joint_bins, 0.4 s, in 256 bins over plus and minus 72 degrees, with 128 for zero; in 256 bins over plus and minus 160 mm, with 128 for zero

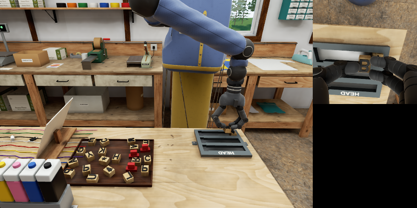R joints 98 -6 -113 109 -67 -6 100, 539 224 54, 12 1 -99, -23 97 -2, 18, tips 0 -22 159, 15 19 160, -15 19 160. Torso joints 722. Base. Camera 1360 93 554, -87 -23 -44, -25 97 0

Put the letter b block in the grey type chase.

127 128 128 128 128 127 128 6 128 128 128 128 128 128 128 128 128 128 128 128 128
